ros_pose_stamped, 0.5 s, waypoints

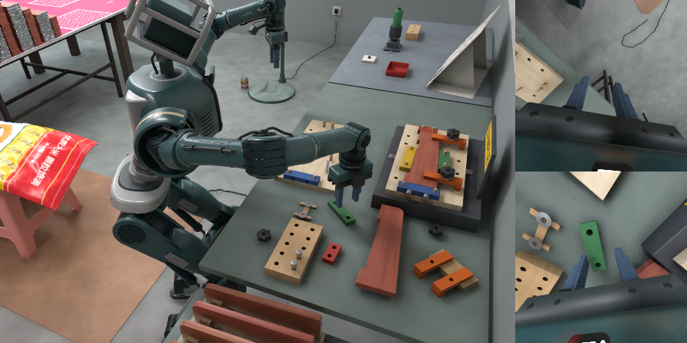R 513 -231 832, 0 1 -100, 92 40 1, 45. L 351 379 991, 0 0 -100, -17 98 0, 41. Base. Camera 264 -1112 1605, 0 80 -60, 100 -3 -3
right_pose: {position: {x: 0.5133, y: -0.2307, z: 0.8317}, orientation: {x: -0.548, y: -0.836, z: -0.004, w: 0.001}}
right_gripper: {position: 0.0449}
left_pose: {position: {x: 0.3507, y: 0.3789, z: 0.9905}, orientation: {x: 0.087, y: -0.996, z: -0.001, w: 0.002}}
left_gripper: {position: 0.0414}
base: {forward: 0.0000, left: 0.0000, turn_left: 0.000}

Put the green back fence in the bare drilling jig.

right_pose: {position: {x: 0.5010, y: -0.2341, z: 0.8018}, orientation: {x: -0.562, y: -0.827, z: -0.008, w: -0.003}}
left_pose: {position: {x: 0.3506, y: 0.3791, z: 0.9905}, orientation: {x: 0.087, y: -0.996, z: -0.001, w: 0.002}}
